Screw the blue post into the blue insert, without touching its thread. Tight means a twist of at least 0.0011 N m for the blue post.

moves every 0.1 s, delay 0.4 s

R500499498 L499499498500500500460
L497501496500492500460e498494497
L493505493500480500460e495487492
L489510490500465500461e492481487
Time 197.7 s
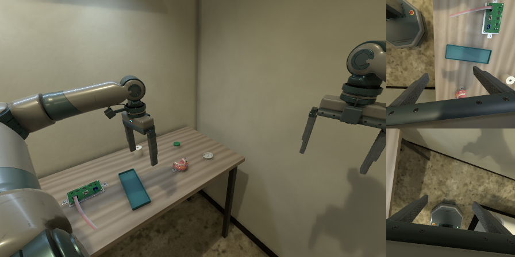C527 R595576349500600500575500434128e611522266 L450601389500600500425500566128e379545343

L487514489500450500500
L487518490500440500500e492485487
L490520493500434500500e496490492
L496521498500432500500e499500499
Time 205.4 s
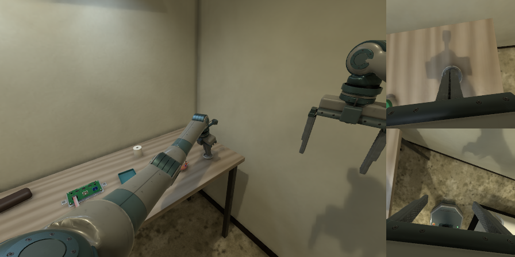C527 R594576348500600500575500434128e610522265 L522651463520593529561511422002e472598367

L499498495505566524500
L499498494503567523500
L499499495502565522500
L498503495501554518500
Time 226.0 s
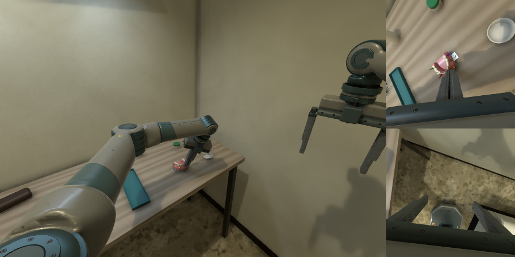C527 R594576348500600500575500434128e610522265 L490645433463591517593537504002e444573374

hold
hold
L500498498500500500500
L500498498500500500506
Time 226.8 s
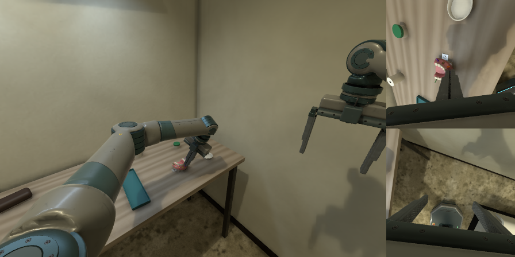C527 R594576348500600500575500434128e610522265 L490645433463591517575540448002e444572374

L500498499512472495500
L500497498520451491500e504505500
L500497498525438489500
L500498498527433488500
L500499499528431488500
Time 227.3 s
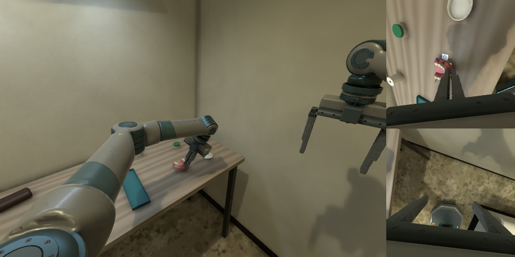C527 R594576348500600500575500434128e610522265 L490645433463591517576540449006e444572374

L500499499528431488500e505510499
L500499499528431488500
L500498498528431487500
L500498498529430487500
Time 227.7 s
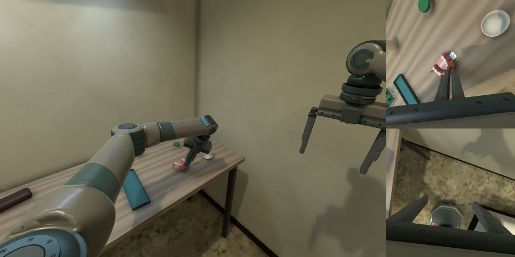C527 R594576348500600500575500434128e610522265 L490645433463592517593535511006e444574374

L500498498528430488500e504509498
L499499499528430488500
L500499499528431488500
L500499499528431488500
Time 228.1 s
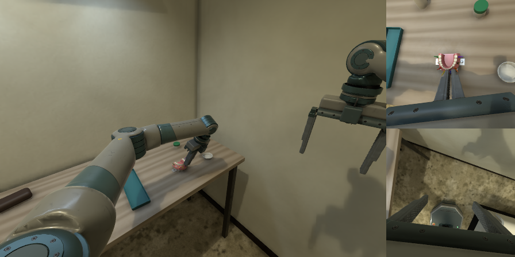C527 R594576348500600500575500434128e610522265 L490645433463592517558508581006e444577374

L500498498528431488500
L500498498528430487500e505511498
L500498498528430487500
L500498499528431487500
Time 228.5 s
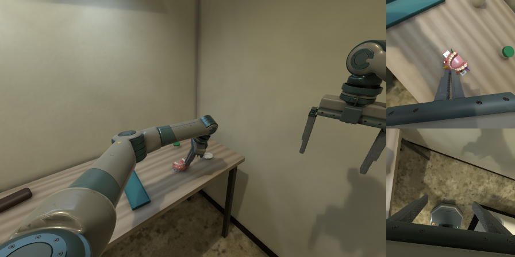C527 R594576348500600500575500434128e610522265 L490645433463592517482475595006e445580373

L500499499528431488500
L500499499528431488500
L500499498528430488500e508513497
L500498498528430487500
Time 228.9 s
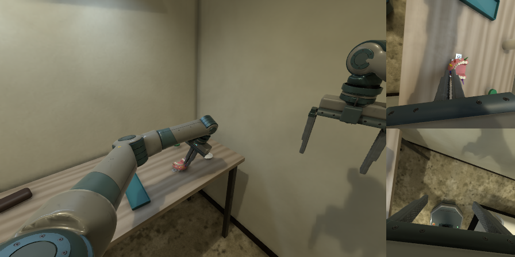C527 R594576348500600500575500434128e610522265 L490645433464592517419460543006e445584372

L500498498528431488500
L500498499528431488500
L500500499528431488500
L499500499529430488500
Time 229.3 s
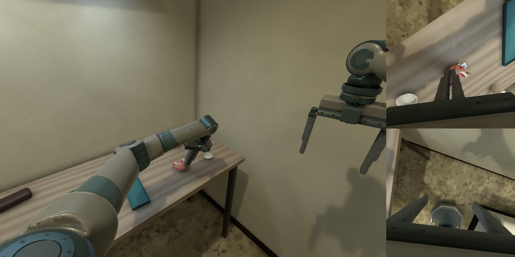C527 R594576348500600500575500434128e610522265 L490645433463592517412472461006e446589371

L499501498525439489500e509516495
L499500498517459493500
hold
hold
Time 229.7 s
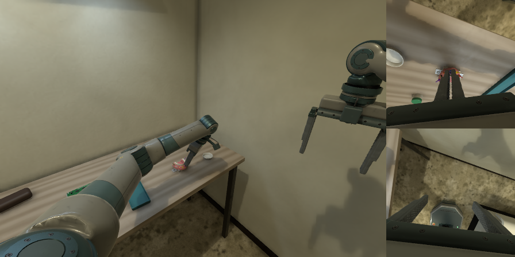C527 R594576348500600500575500434128e610522265 L490645433463592517466503406006e448594370

L500498499501498500500
hold
hold
L500498498500500500497
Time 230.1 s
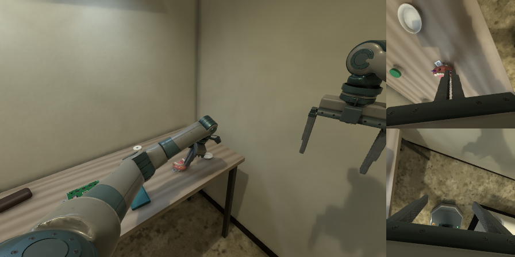C527 R594576348500600500575500434128e610522265 L490645433463592517521525406006e450598368

hold
hold
hold
L500499498500502500500
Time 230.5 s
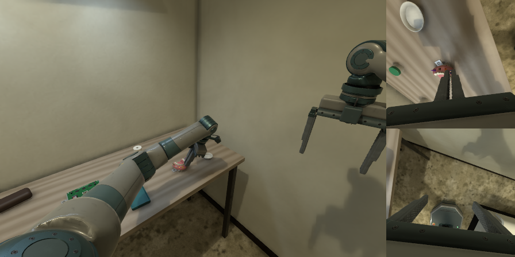C527 R594576348500600500575500434128e610522265 L490645433463591517522526406006e450598368

L500499498493518503500
L500499498484540507500
L500498499477557510500
L500498499473566512500e497482506
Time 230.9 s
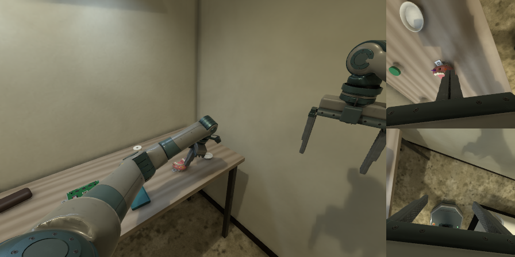C527 R594576348500600500575500434128e610522265 L490645433463591517522526406002e450598368

L500498499472569513500
L500499498472570513500
L500498498472570513500
L500498498471570513500e500483505
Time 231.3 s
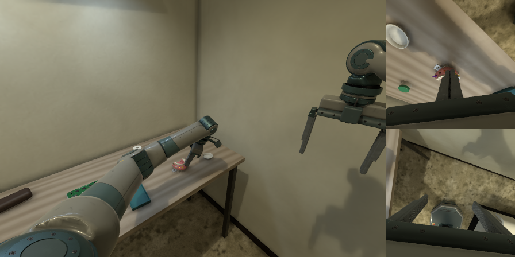C527 R594576348500600500575500434128e610522265 L490645433463591517478510403002e448596369

L500498498471570513500
L500498498471570513500
L500498498471570513500
L500498498472570513500
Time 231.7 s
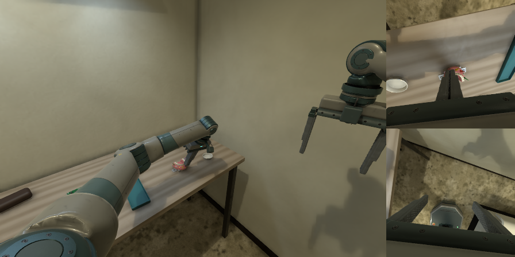C527 R594576348500600500575500434128e610522265 L490645433463591518417476449002e446590371

L500498498472570513500
L499498498472570513500e501487503
L499498498471570513500
L499498498471570513500
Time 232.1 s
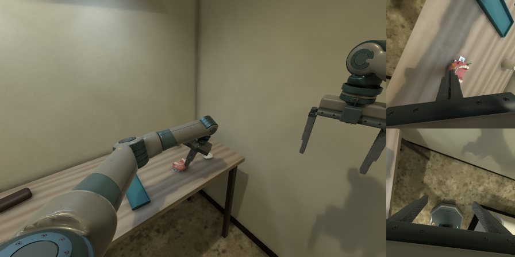C527 R594576348500600500575500434128e610522265 L490645433463591517414460532002e445585372

L499498498471570513500
L499498498472570513500
L499498498472570513500e503489502
L499498498472570513500
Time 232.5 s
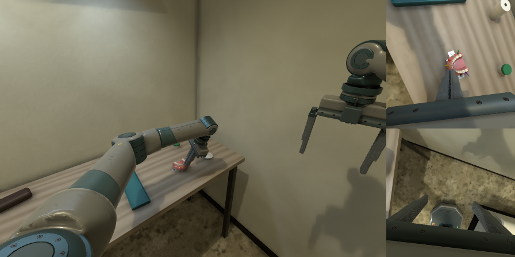C527 R594576348500600500575500434128e610522265 L490645433463591517472472592002e444581373

L499498498472570513500
L499498499472570513500
L500498499472570513500
L500498499471570513500
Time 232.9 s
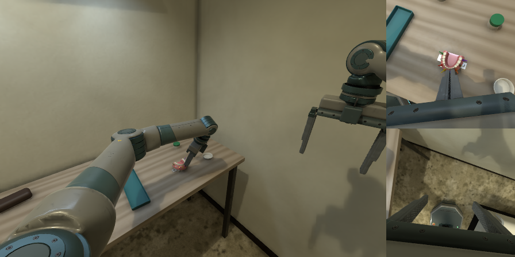C527 R594576348500600500575500434128e610522265 L490646433463591517550504586002e444578373

L500498499471570513500e505491501
L500498499472569513500
L500498498479553509500
L500498498488531505500
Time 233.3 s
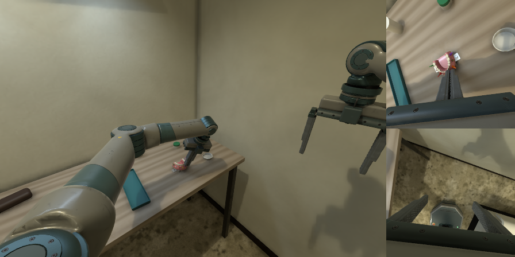C527 R594576348500600500575500434128e610522265 L490646433463591517592533520002e444575374

L500498498495513502500
hold
hold
hold
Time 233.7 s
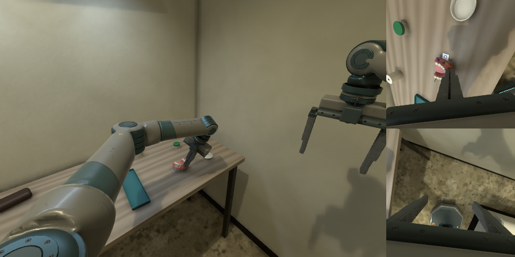C527 R594576348500600500575500434128e610522265 L490645433463591517575540447002e444572374

L500498499500500500506
hold
hold
hold
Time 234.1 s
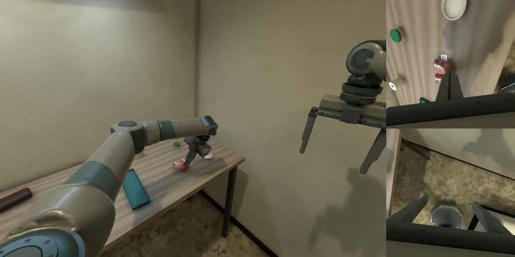C527 R594576348500600500575500434128e610522265 L490645433463592517571539441002e444571374

L500498498504491499500
L500498498512471495500
L501497498520451491500
L501497498525437488500e504506500
L500498498528432488500
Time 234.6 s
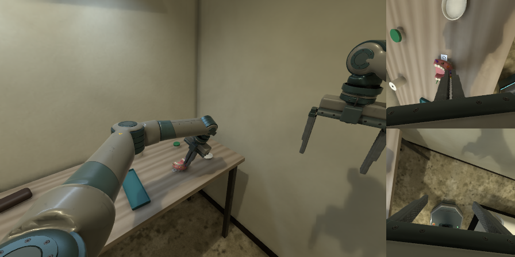C527 R594576348500600500575500434128e610522265 L490645433464592517571539441006e444571374

L500498499528430488500
L500499499529430488500
L500499499529430487500
L499499498529430487500
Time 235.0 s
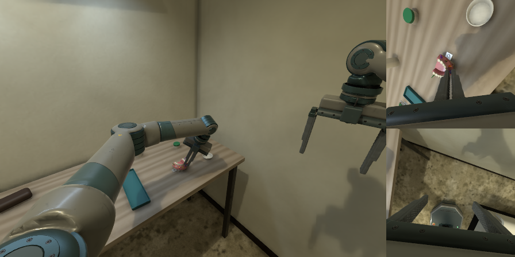C527 R594576348500600500575500434128e610522265 L490645433464592517591539484006e444573374

L500498498528429487500e505509499
L500498498528429487500
L500498499528429488500
L500499499528430488500
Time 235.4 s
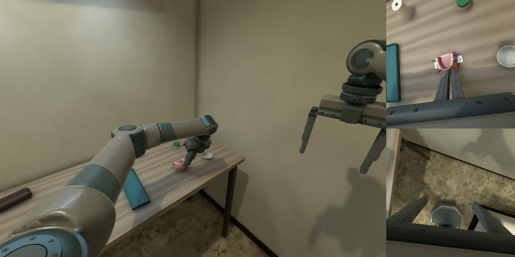C527 R594576348500600500575500434128e610522265 L490645433463591517575518563006e444575374

L500499499528430488500
L500499498529430487500e504512498
L500498498529429487500
L500498498529430487500
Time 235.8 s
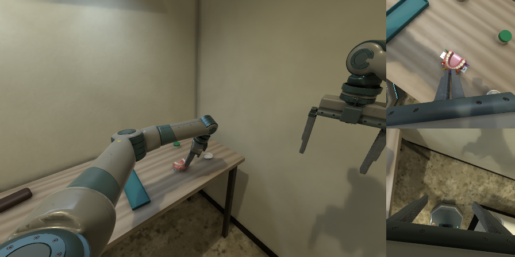C527 R594576348500600500575500434128e610522265 L490645433464592517506484599006e444579373

L500498498528430487500
L500499499528430488500e507512497
L500499499528429487500
L500499499528429487500
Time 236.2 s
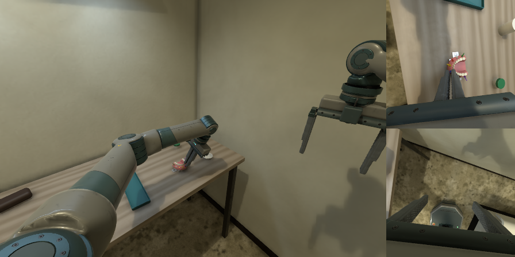C527 R594576348500600500575500434128e610522265 L490645433464592517433461563006e445583372

L499498499529429487500
L499498498529430488500
L500499498528430488500e510515496
L500500498528430488500
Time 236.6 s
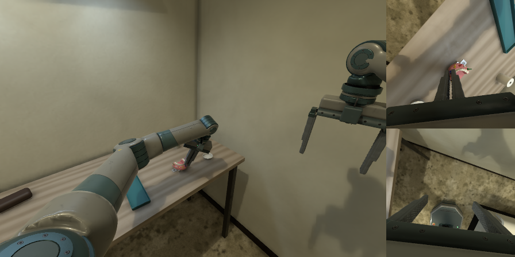C527 R594576348500600500575500434128e610522265 L490645433463592517407466483006e446587372

L499500499529430487500
L499500499526438489500
L500500499517458493500
L500499499
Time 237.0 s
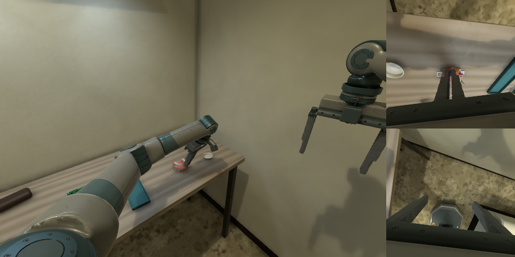C527 R594576348500600500575500434128e610522265 L490645433463592517448495415006e447592370

L500499498503493499500
hold
hold
L500498499500500500497
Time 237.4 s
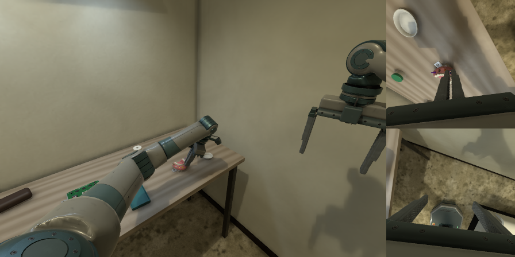C527 R594576348500600500575500434128e610522265 L490645433463592517516524404006e449597368

hold
hold
hold
L500498499500502500500
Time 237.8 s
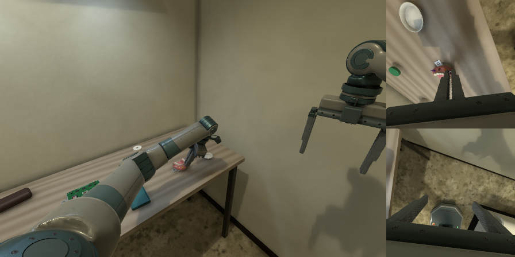C527 R594576348500600500575500434128e610522265 L490645433463591517522526406006e450598368

L500498499493518503500
L500498498485540507500e495488504
L500498498477557510500
L500498498474566512500
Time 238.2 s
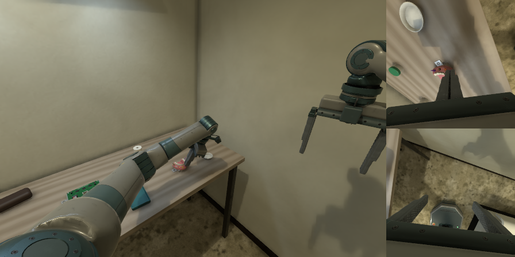C527 R594576348500600500575500434128e610522265 L490645433463591516522526406002e450598368

L500498498472569513500
L500498498472570513500
L500498498471570513500e499483505
L500498498471570513500
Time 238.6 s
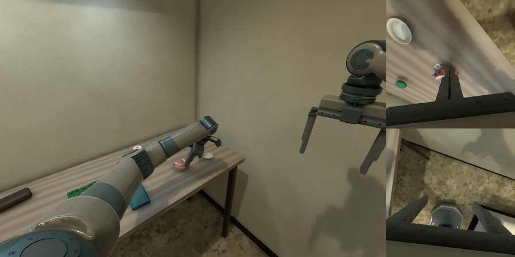C527 R594576348500600500575500434128e610522265 L490645433463591517488514402002e448595369

L500498498471570513500
L500498498471570513500
L500498498471570513500
L500498498472570513500e501487503
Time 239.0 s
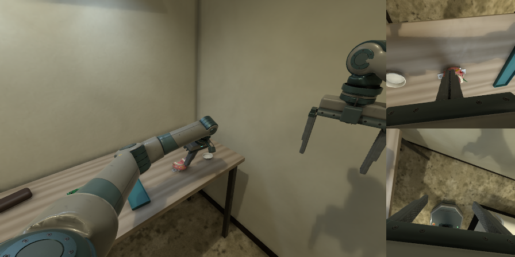C527 R594576348500600500575500434128e610522265 L490645433463591518422480440002e446590371

L500498498472570513500
L500498498472570513500
L500498498471570513500
L500498498471570513500
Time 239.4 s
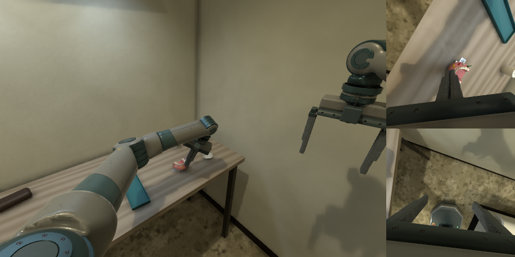C527 R594576348500600500575500434128e610522265 L490645433463591517411460522002e445585372

L500498498471570513500e504486503
L500498498472570513500
L500498498472570512500
L500498498472570512500
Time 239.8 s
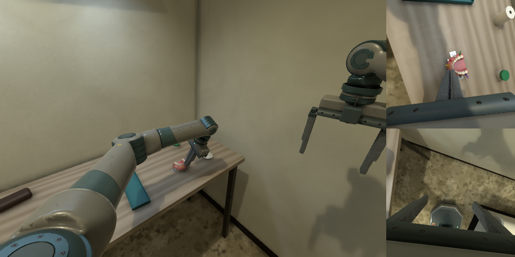C527 R594576348500600500575500434128e610522265 L490646433463591517463469587002e445581373

L500498498471570513500
L500498498472571513500
L500498498472571513500
L500498498471570513500
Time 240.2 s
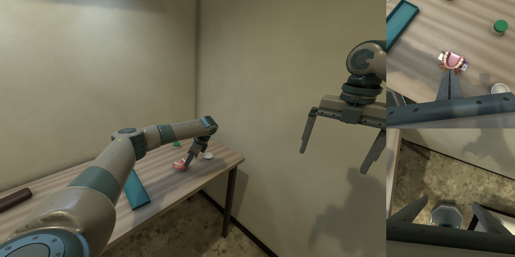C527 R594576348500600500575500434128e610522265 L490645433463591517541499591002e444577374

L500498498471570513500e505491501
L500498498472569513500
L500498498479552509500
L500498498488531505500
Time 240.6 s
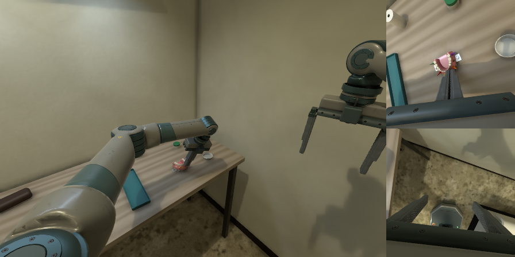C527 R594576348500600500575500434128e610522265 L490645433463591517590531530002e444574374

hold
hold
hold
hold
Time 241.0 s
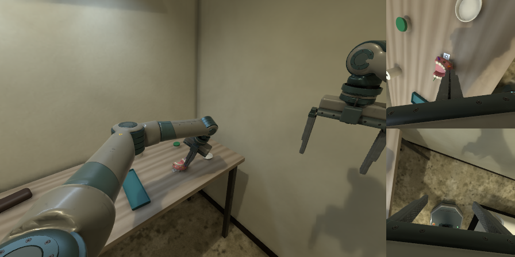C527 R594576348500600500575500434128e610522265 L490646433463591517577541451002e444572374

L500498499500500500506
hold
hold
hold
